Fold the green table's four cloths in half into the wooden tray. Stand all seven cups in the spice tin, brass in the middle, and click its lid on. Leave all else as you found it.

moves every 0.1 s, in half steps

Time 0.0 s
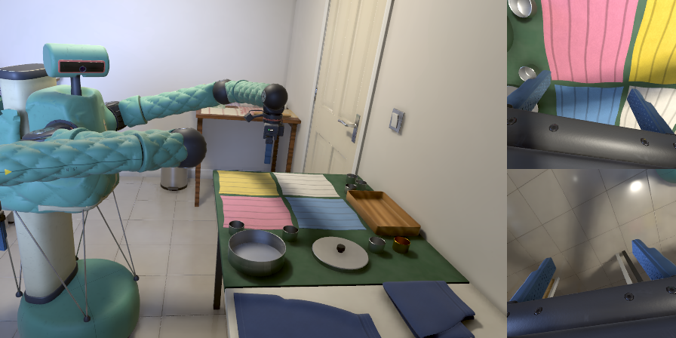C522 R369629407500600500507500600110e457582494 L523608558500600500507500600110e471571672

R499496501 L497496503
E509502
E533509
E567518
E602527
E625533
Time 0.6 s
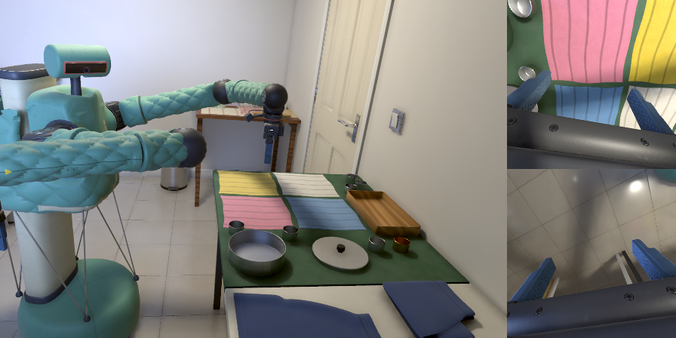C522 R369629407500600500507500600110e457582494 L523608558500600500507500600110e471571672

E634535
E627533
E604527
E568518
hold
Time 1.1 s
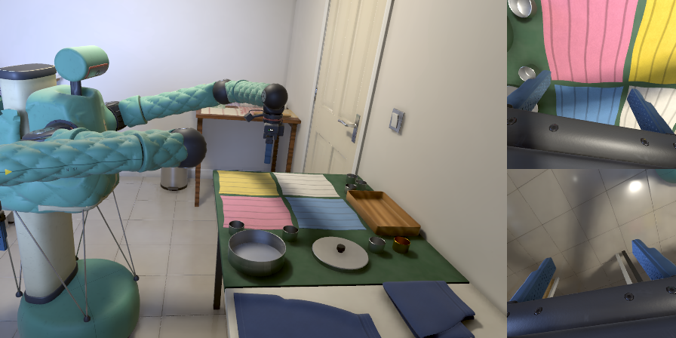C522 R369629407500600500507500600110e457582494 L523608558500600500507500600110e471571672

L498498502
hold
hold
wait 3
R498494502 L498492502
R498486502e506498508 L498484502e504498486
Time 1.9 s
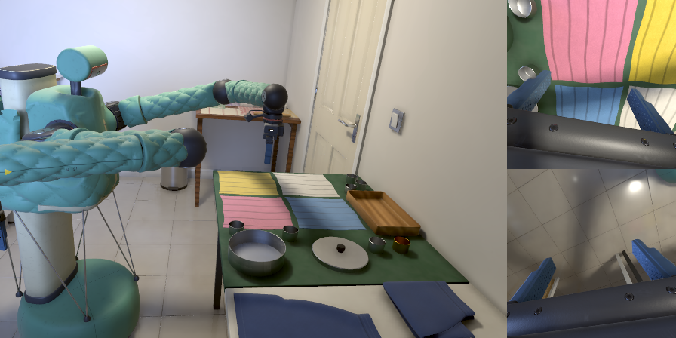C522 R369629407500600500507500600110e457582494 L523608558500600500507500600110e471571672

R498474502e506488508 L498474502e504486488
R498464502e506476508 L496464502e504476488
R496456504e506472508 L496458504e504470488
R498448502e506464508 L498448502e502462486
R498440502e504460508 L498440502e502458484
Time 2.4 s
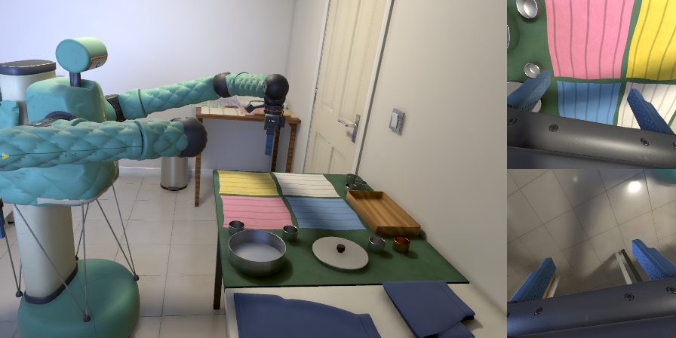C522 R369620407500600500507500600110e457573494 L523599558500600500507500600110e471562672

R498442502e504462508 L498442502e502462484
R498446502e506464508 L498448502e502464486
R498452502e506466508 L498454502e504466486
R498452502e506466508 L498454502e504464486
R498452502e506468508 L498452504e504466486
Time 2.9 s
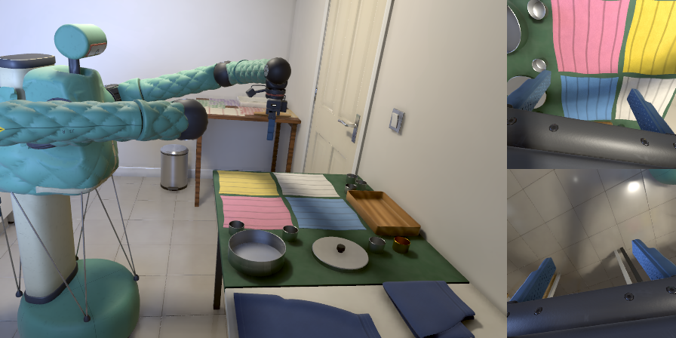C522 R369607407500600500507500600110e457561494 L523586558500600500507500600110e471550672

R498450502e506466508 L498450504e504464486
R498452502e506466508 L498450504e504464486
R498450502e506464508 L498450502e504462486
R498450502e506464508 L498450502e504462486
R496450502e506464508 L496452502e504462484
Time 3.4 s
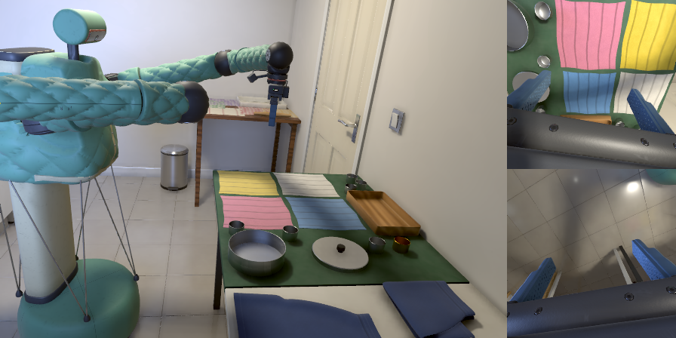C522 R369595407500600500507500600110e457549494 L523574558500600500507500600110e471538672

R496450502e506464508 L498452502e504464486
R498448502e506462510 L498448502e504462484
R498448502e506464510 L498448502e504462484
R498452504e506466510 L496452504e504464486
R498450504e506466510 L496452504e504464486
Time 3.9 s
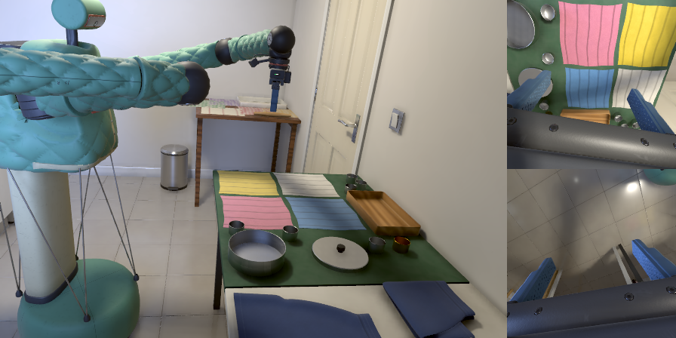C522 R369583407500600500507500600110e457536494 L523562558500600500507500600110e471526672

R498450502e506466510 L498452502e504464484
R498450502e506466508 L498450502e504464484
R498454502e506468508 L498454502e504466484
R498460502e508472510 L498460504e504468486
R496470502e508478508 L498470504e506476486
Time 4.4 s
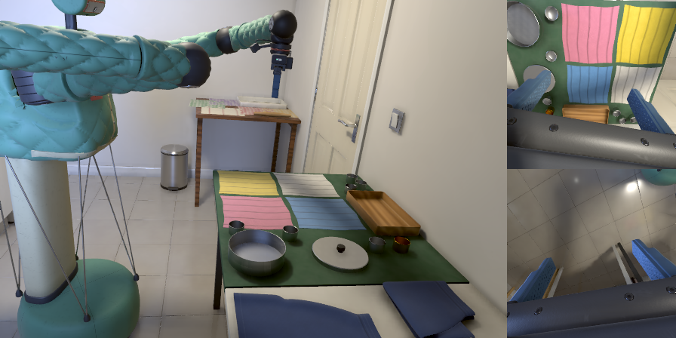C522 R369572407500600500507500600110e457525494 L523551558500600500507500600110e471514673

R498478502e508488508 L498476502e504486484
R498488504 L496488502
hold
R498494502
hold
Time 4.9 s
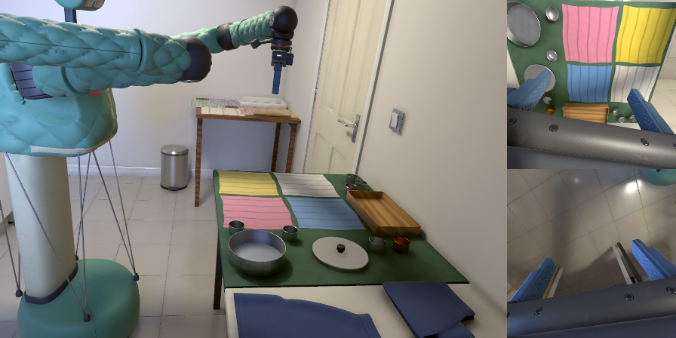C522 R369569407500600500507500600110e457522494 L523549558500600500507500600110e471511673

hold
hold
B501499500
B504497501
B506495503
B509494504
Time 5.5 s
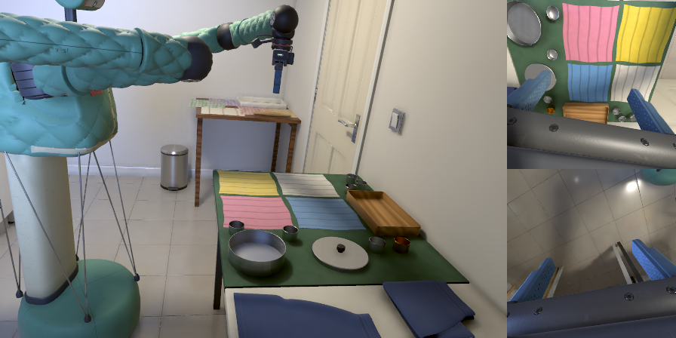C522 R371569406500600500507500600110e459522493 L524548557500600500507500600110e472511672

B512492504
B514490505
B516488507
B519486507
B522484508
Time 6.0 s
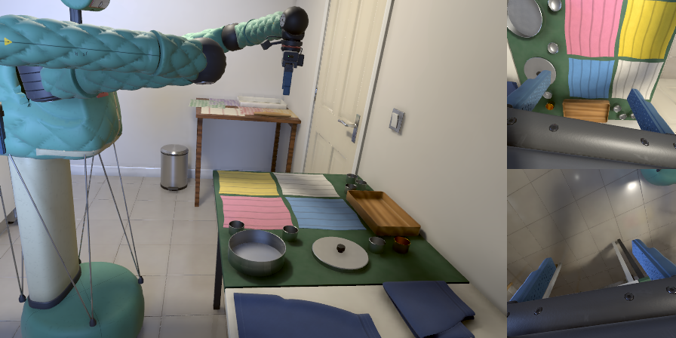C522 R383569402500600500505500600110e468522490 L532548556500600500505500600110e478511669

B523483509
B525482510
B527481510
B528480510
B529479511
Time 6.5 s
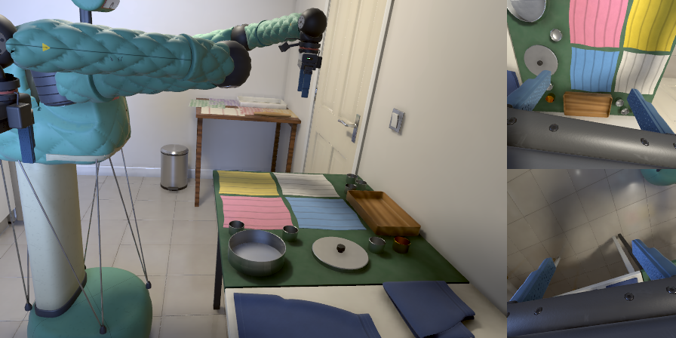C522 R402569393500600500501500600110e485522485 L547548553500600500501500600110e488511664

B531478512
B532477512
B532477512
B533476512
B532477512
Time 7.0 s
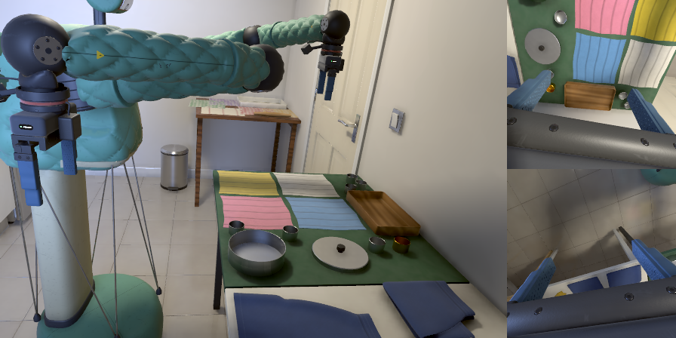C522 R427569384500600500497500600110e505522480 L564548549500600500497500600110e501511659

B533477513
B532477512
B532476512
B530478512
B530479511
